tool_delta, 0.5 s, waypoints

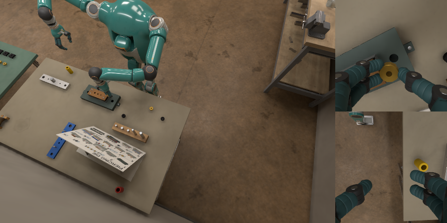R -737 915 931, -1 100 -1, -38 -1 -93, 53, tips 0 -36 145, 12 34 146, -12 34 146. L -425 1019 579, -2 100 -1, 62 0 -78, 18, tips 0 17 146, 12 -18 146, -12 -19 146. Base. Camera 1983, -2 92 40, 100 2 0

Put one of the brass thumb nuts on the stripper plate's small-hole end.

R500500500500500500501t500500500i500501500m500501500 L459474507499499426485t500494498i500504499m500505498 B500500500
